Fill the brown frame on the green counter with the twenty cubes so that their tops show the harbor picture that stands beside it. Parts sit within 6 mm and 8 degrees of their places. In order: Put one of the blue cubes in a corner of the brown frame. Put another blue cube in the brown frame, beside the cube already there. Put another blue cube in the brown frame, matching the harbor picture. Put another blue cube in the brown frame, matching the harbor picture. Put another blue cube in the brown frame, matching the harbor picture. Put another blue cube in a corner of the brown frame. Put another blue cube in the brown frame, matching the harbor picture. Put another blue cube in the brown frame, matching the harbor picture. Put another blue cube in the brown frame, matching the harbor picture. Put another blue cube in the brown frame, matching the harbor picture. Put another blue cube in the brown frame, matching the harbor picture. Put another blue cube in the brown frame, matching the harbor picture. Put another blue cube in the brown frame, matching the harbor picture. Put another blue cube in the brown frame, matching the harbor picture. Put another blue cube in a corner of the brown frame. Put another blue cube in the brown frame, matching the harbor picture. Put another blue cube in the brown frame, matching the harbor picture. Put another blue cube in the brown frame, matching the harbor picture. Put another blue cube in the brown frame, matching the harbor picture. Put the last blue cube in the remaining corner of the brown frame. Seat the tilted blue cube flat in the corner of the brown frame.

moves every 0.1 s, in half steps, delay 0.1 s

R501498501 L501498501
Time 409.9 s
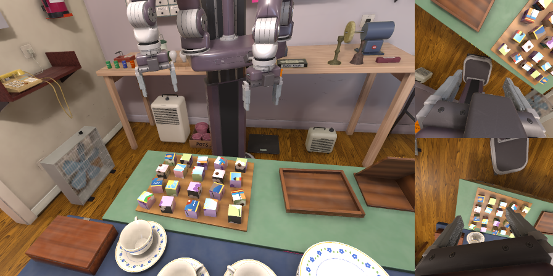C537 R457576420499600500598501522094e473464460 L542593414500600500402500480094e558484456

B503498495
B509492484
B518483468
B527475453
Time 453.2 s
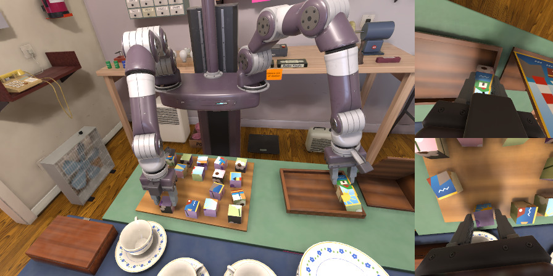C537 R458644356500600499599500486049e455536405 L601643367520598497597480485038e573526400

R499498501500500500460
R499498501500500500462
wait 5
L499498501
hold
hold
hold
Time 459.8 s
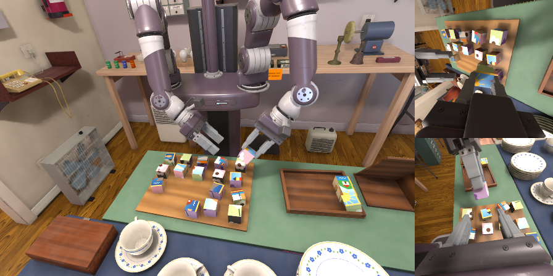C537 R502613386569567474473490404060e457513432 L528615379441581497573552456038e555508412

R413510520528520515500 L540510481468546481500
R412510521527522516500 L541510479469548480500
R412508521525522515500 L541508482472550480500
R413508520525524515500 L541508482472552480500
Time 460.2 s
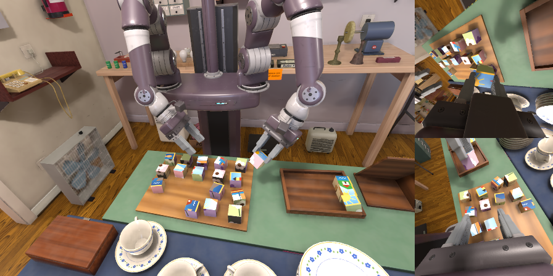C537 R484615390558578478459505409060e451508433 L537618375451587497558530424038e556508411

R413510520524524516500 L541508479473552481500
R413510520522524517500 L541508479476552481500
R412508521522526517500 L541508482478554480500
R412508521522526517500 L543508481479554478500
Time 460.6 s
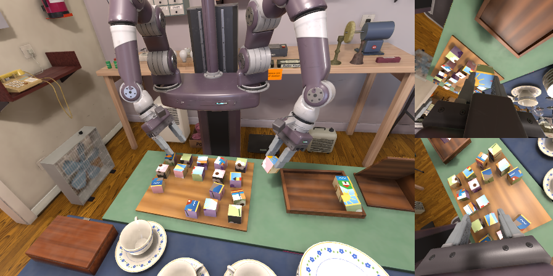C537 R465617393546587482443514419060e444505434 L546620371463593497526508404038e557509410

R412508521521526519500 L543508481481554480500
R412508521519526520500 L541508479483554480500
R412508521518528519500 L543508481483556480500
R412508521517528520500 L543508481486556480500
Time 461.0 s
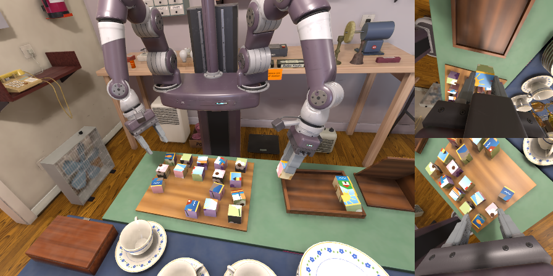C537 R447618397532594488427516433060e438502435 L555622366475597497486494401038e558511408

R411506523517528520500 L541508482489558480500
R411506520515528521500 L541506479490558479500
R411506520515530521500 L543506481492556480500
R412506521512530521500 L543508481495556480500
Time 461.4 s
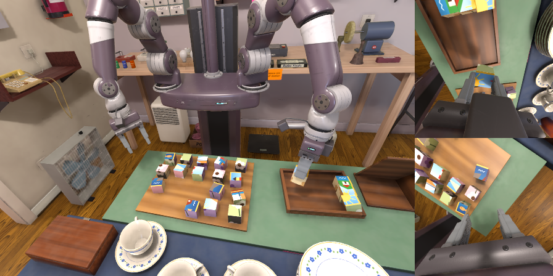C537 R429620401517598493413511451060e433502435 L564624362488599497445491417038e558513406

R419506520511526520500 L543508481495558480500
R428504517510522519500 L541508482498558480500
R439504515507518516500 L543506481499558479500
R453502512503514511500 L543506481500558480500
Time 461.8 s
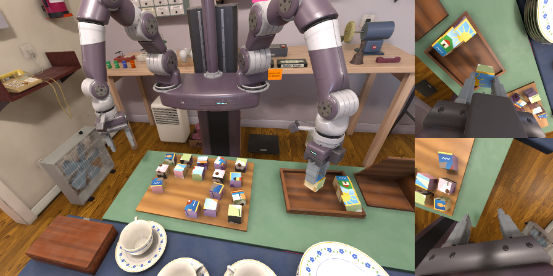C537 R411621405503600499405502469060e426503435 L574626357502600497412501453038e560517402

R469500508501508507500 L543506481503558480500
R486500505501504504500 L543506481505556479500
L538508482506554480500
L533510485506548483500
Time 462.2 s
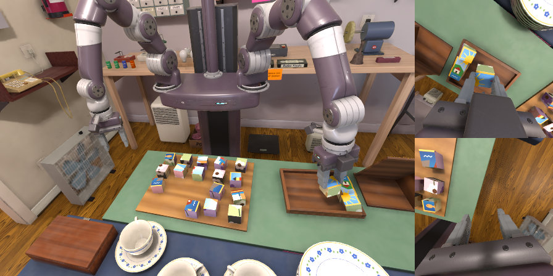C537 R407621405499600499404499473060e425503435 L582627353513599497402513488038e561519400

L526512489506538486500
L519514493504526490500
R499498501 L509514497503516494500
L503506500
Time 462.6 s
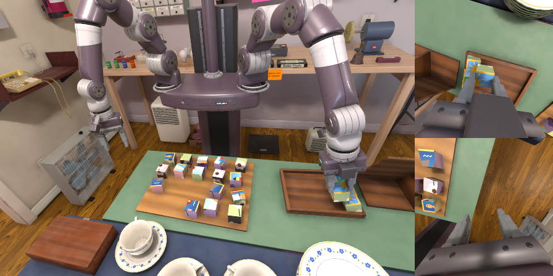C537 R407621405499600499404499473060e425503435 L587631350521598497403521513038e561523397

hold
hold
hold
L499518504
L500536506
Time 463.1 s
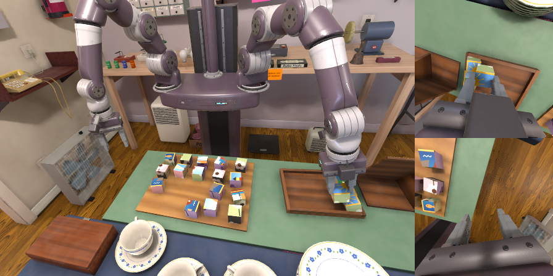C537 R407621405499600499404499473060e425503435 L587631350521598497404522515038e561524397

L500544503
L503540500
L506530497
L509516497499500499500
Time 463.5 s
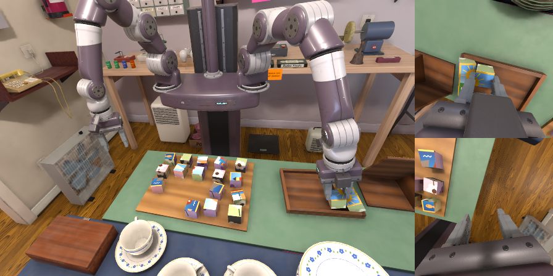C537 R407621405499600499404499473060e425503435 L587640350521598497403521515038e562530394

L504508499
L499504501
hold
hold
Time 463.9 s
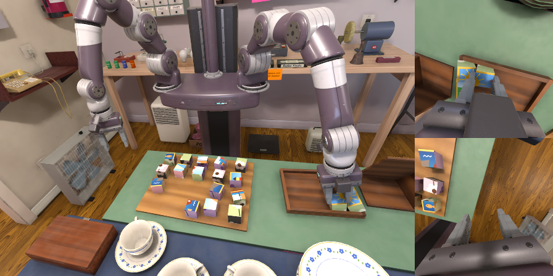C537 R407621405499600499404499473060e425503435 L588643350522598497404522515038e563532393

hold
L499500501500500500522
hold
hold
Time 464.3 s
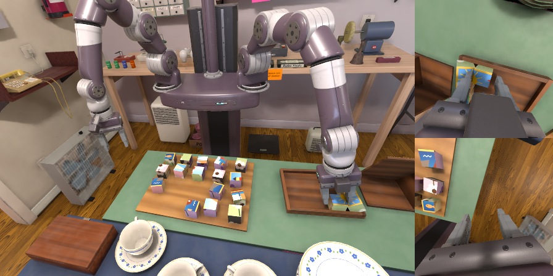C537 R407621405499600499404499473060e425503435 L588643350522598497404522515060e563532393

hold
L501494501
L501476501
L496456501501502501500
L474456502503512506500
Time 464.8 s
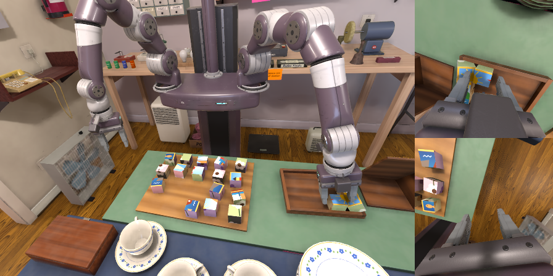C537 R407621405499600499404499473060e425503435 L588641350522598497404522515060e563531393

L452466502505524511500
L428482506508534514500
L408492505510544519500
L392496504508550523500
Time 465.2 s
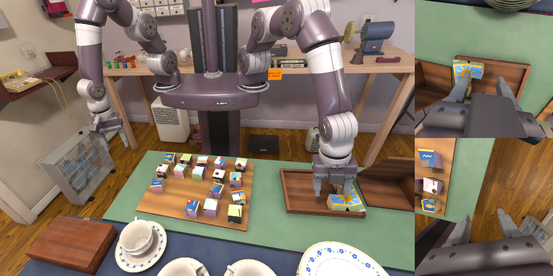C537 R407621405499600499404499473060e425503435 L579634350515599497406515530060e559525395

L384498504508554523500
L383498505504558516500
L384500506501558507500
L385500505500556503500
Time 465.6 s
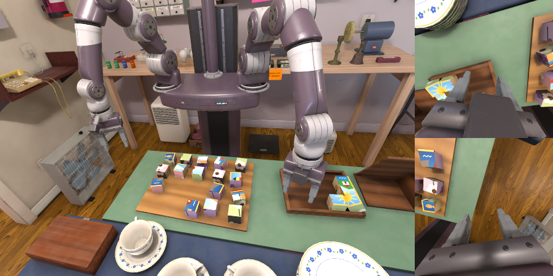C537 R407621405499600500404499473060e425503435 L556634350502600500423501564060e550523395

L385500505501556501489
L387500504501556501500
L385500505501558501500
L387500504500556503500
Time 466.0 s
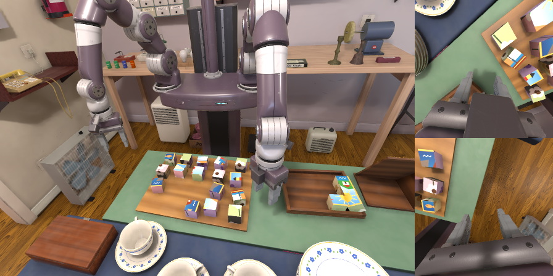C537 R407621405499600499404499473060e425503435 L529634351501600500460500592049e533523395

L390498504499554501500
L397498505499552501500
L407500504501548501500
L421502501501540501500
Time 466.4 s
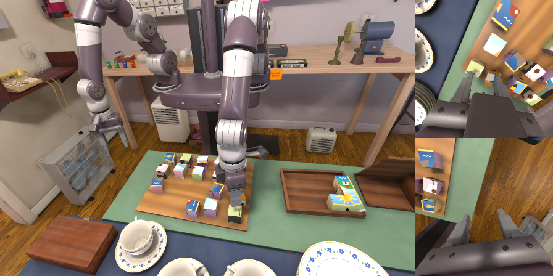C537 R407621405499600499404499473060e425503435 L509634352501600500493500600049e523525396

L435508502499534501500
L455516502499524501500
L474520502500516503500
L489514503
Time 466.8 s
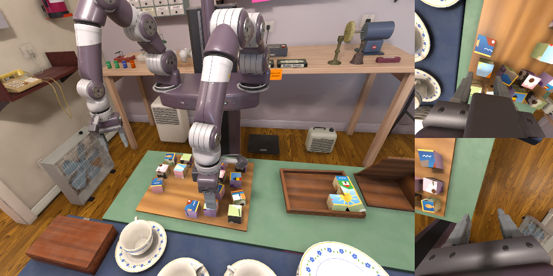C537 R407621405499600499404499473060e425503435 L495636352501600500518500598049e515529396

L499504501
L501500501500500500500
hold
hold
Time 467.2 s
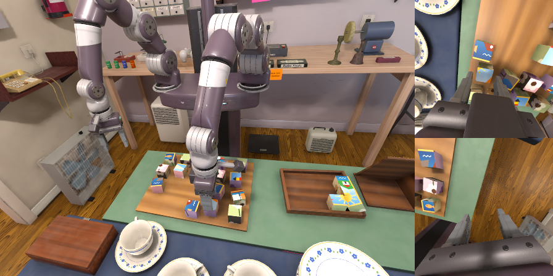C537 R407621405499600499404499473060e425503435 L494638352500600500521500598049e514531395

hold
hold
L504498501
hold
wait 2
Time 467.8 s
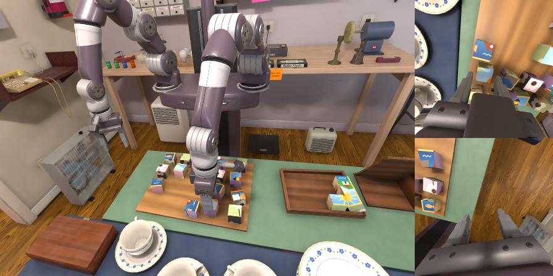C537 R407621405499600499404499473060e425503435 L494638352500600500521500598049e514531395

L503508503
L503518503
L503526500
L503524500
L501516501
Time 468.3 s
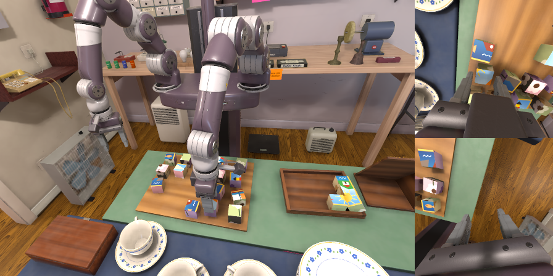C537 R407621405499600499404499473060e425503435 L494641352500600500521500598049e514533394

hold
hold
L501496501500500500460
L501498501500500500460
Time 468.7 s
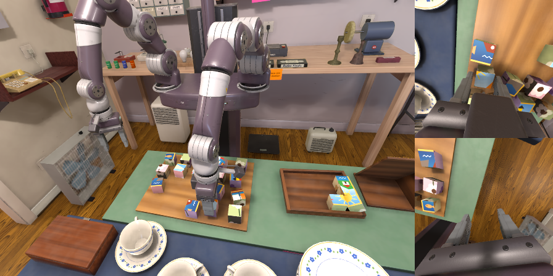C537 R407621405499600499404499473060e425503435 L494644352500600500521500598049e514535394

L501498501500500500462
hold
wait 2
L501478501
L503456500
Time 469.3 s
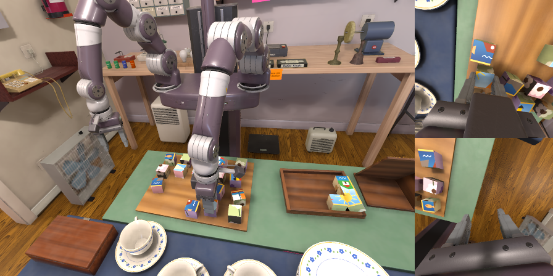C537 R407621405499600499404499473060e425503435 L494644352500600500521500598038e514535394

L510440502499496501500
L520436503500490500500
L542448506500478500500
L565466507501466499500
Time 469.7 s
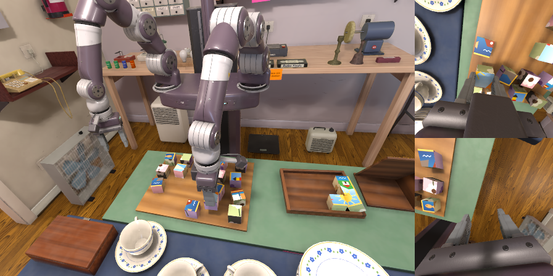C537 R407621405499600499404499473060e425503435 L496633352500600499518501598038e516526397

L586482509500456500500
L599490510500452500500
L607496510501448499500
L609498512501446499500
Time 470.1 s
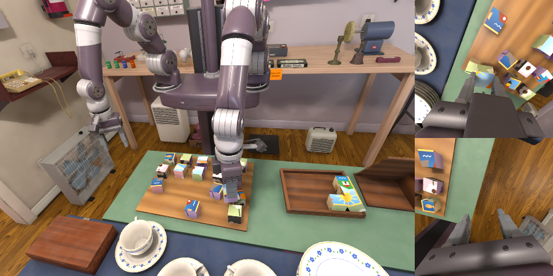C537 R407621405499600499404499473060e425503435 L512628353499600499489501599038e526520399

L610500510501446499500
L609500512501448499500
L610500510500446497500
L610500510499446499500
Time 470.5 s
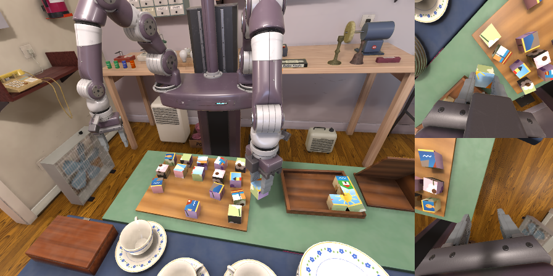C537 R407621405499600499404499473060e425503435 L535628355499600500452499588038e539517399

L609500512499446499500
L610500513500446497500
L612500512497448489500
L609500509495450480500
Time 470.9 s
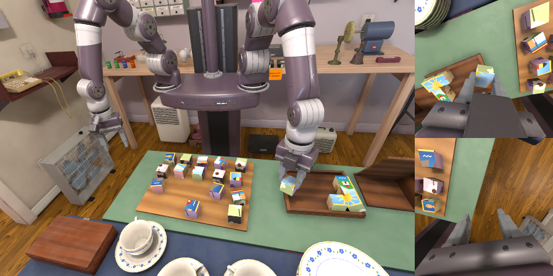C537 R407621405499600499404499473060e425503435 L557628358500600500422500563038e551516401

L600500509495452477500
L590498507495458480500
L579500507492464483500
L564504505492470486500
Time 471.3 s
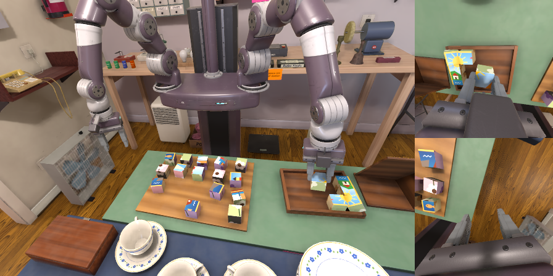C537 R407621405499600499404499473060e425503435 L578628360513599498406513533038e559517402

L545510504495478489500
L530516502496486493500
L514512500
L504504501500498497500
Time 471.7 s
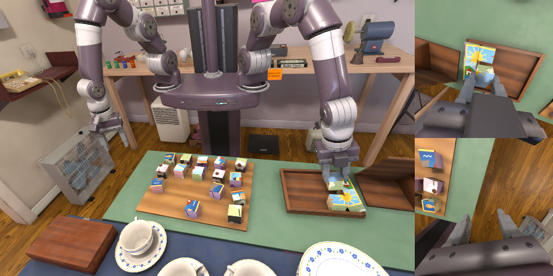C537 R407621405499600499404499473060e425503435 L588631360521598497403521516038e562520402

L500498503
hold
L499500501
L499518501
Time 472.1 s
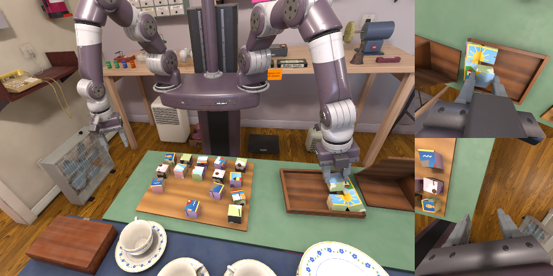C537 R407621405499600499404499473060e425503435 L589631360522598497404522515038e562520402

L500536503
L500542503
L501540501
L506530497
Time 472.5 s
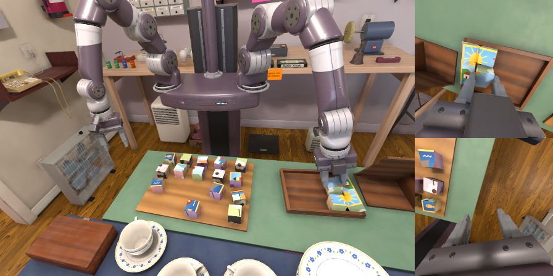C537 R407621405499600499404499473060e425503435 L589638360522598498404522515038e563525399

L507516493
L504508496
L500504500
hold
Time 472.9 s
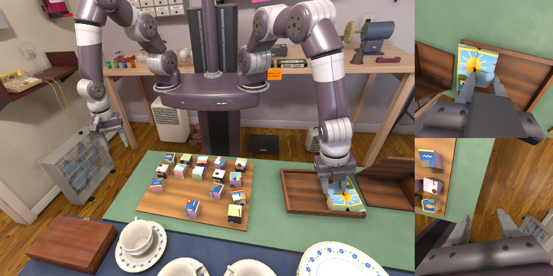C537 R407621405499600499404499473060e425503435 L590643359522598497404522515038e565529397

hold
hold
hold
L500498503
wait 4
L500498500
L500498500500500500522
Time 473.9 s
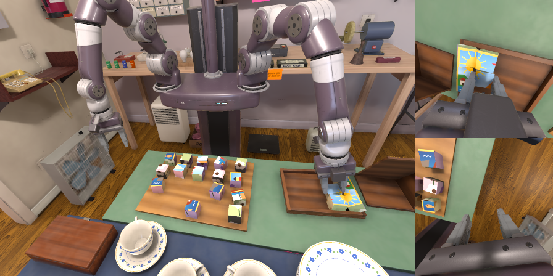C537 R407621405499600499404499473060e425503435 L590643359522598497404522515038e564529397

hold
hold
hold
L500494503
L500474503
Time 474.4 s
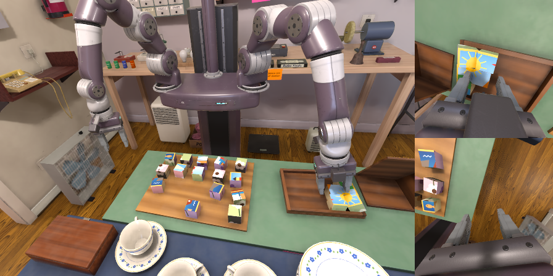C537 R407621405499600499404499473060e425503435 L590643359522598497404522515060e564529397

L491458506499500501500
L462456515500500506500
L430466528501498510500
L407482537503498514500
